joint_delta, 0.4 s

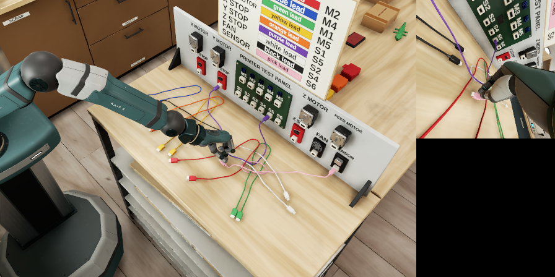R joints -48 50 81 -1 -26, 550 545 25, 38 3 -92, 35 92 17, 0, tips 10 44 123, 19 48 125, 6 43 68. Torso joints 610. Base. Camera 1023 33 1009, -45 42 -78, 69 73 -1

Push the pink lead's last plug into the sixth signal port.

R496488500524346509t506483501i497515501m500500506 B500500500
